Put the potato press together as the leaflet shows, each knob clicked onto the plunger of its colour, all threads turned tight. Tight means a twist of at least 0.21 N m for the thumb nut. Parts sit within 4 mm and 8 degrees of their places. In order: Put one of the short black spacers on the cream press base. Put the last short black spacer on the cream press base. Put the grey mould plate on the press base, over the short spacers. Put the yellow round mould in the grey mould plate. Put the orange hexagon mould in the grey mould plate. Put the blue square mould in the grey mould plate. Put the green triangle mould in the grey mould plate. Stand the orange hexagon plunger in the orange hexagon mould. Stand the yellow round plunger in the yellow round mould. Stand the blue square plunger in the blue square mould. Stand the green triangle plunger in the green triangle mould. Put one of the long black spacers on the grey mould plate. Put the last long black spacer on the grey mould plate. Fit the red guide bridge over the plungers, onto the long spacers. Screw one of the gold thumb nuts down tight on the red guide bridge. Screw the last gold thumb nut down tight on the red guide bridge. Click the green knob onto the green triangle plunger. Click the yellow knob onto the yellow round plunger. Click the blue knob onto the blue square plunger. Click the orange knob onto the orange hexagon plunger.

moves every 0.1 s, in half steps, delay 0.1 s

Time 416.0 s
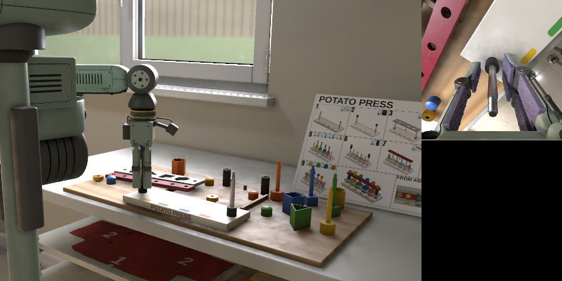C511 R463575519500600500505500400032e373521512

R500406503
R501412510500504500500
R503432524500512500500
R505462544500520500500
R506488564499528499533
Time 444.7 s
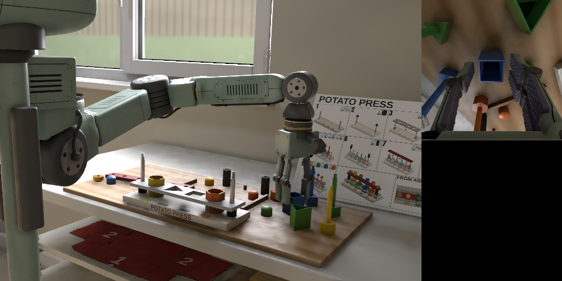C511 R553577501501600500412501453051e467526528

R500500500500500500478
hold
hold
hold
hold
hold
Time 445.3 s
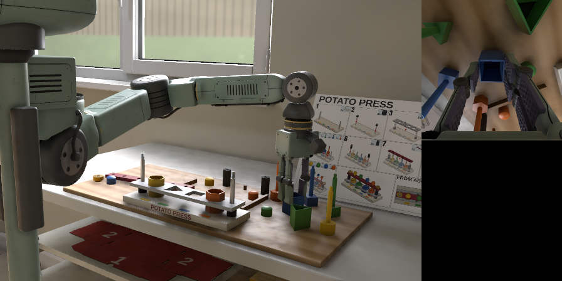C511 R553577501501600500412501453034e467526528

hold
R500500500500500500493
R499490501500500500504
R496470501
R482458500500496500500
R459460496500490500500
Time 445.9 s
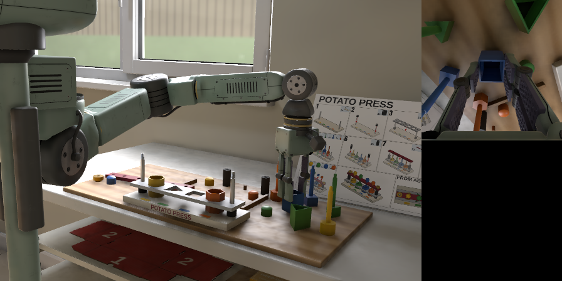C511 R553574502501600500412501453034e467525528

R435464494499484501500
R414464494499478501500
R404466492499476501500
R401466492499476501500
R401468492500476503500
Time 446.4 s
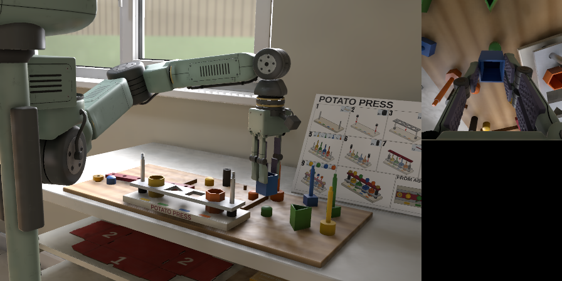C511 R535564500501600500420501440034e450519532

R400472493500476503500
R397478493499474501500
R398484491499474501500
R410494492499478501500
R427504493499482501500
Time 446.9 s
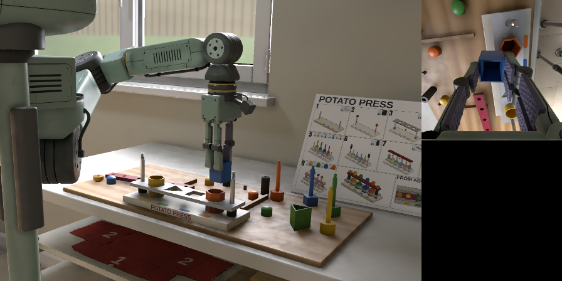C511 R505557498502600501438502422034e420515532

R452516494500488503500
R479530497500494503500
R493530501
R499516501
hold
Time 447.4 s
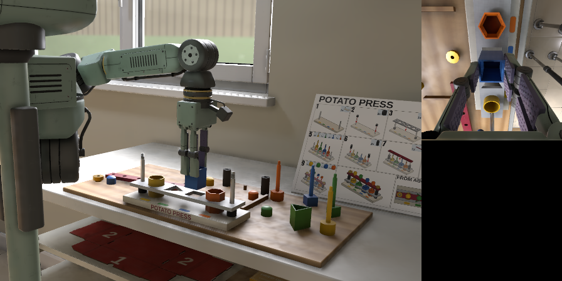C511 R496562497500600501444501417034e414517531

hold
R501510499
R500518497
R500520497
R500520500
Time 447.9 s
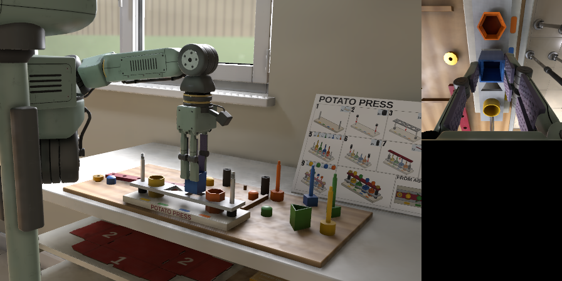C511 R496565497500600500444500417034e414518532

R500526500
R500530500
R500528500
R500520500
R500510500
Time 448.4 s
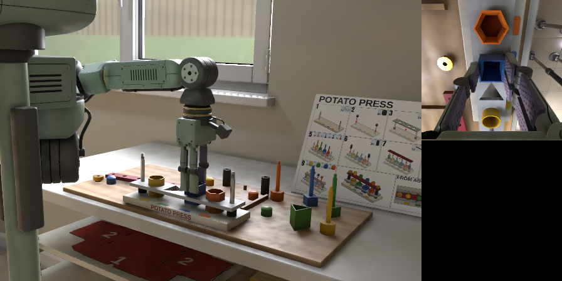C511 R496572497500600500444500417034e414521533

hold
hold
R500500500500500500511
hold
hold
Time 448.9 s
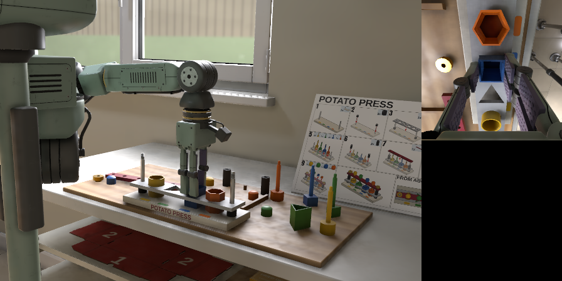C511 R496573497501600500444501417035e414521533

hold
hold
hold
R503488500
R504468499500502500500
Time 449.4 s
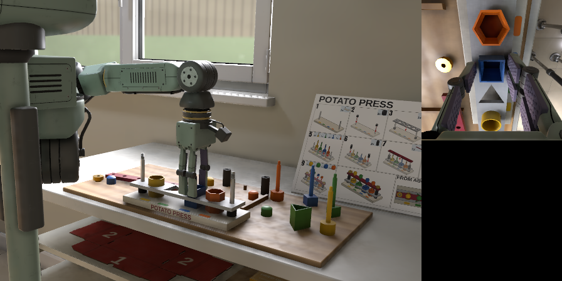C511 R497572497501600500444501417045e414521533

R517452495500508500500
R538444488500518500500
R560442484500528500511
R572446479500534500500
R579454478500536500500
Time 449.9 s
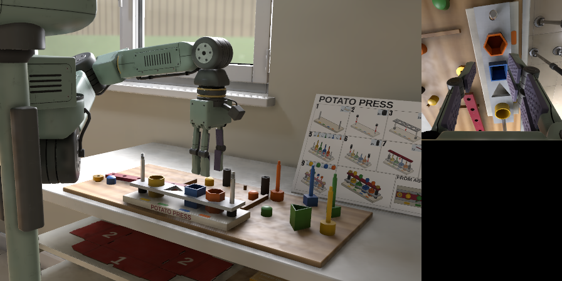C511 R506559494501600500432501427049e423516532

R581466476500538500500
R581484476500538500500
R582498478501538499500
R580510479501536499500
R579518478500536500500
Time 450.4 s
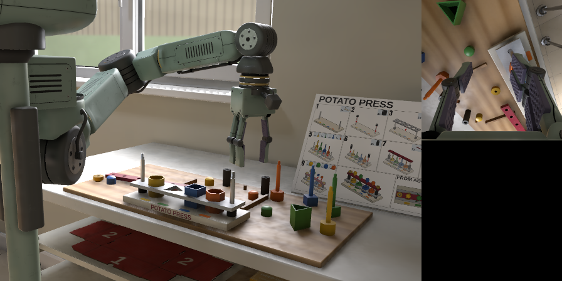C511 R530553487500600500409500458056e453514529

R581526476499538499500
R579530478500536497500
R575532479500534497500
R566532481501530499500
R550534487501522499500
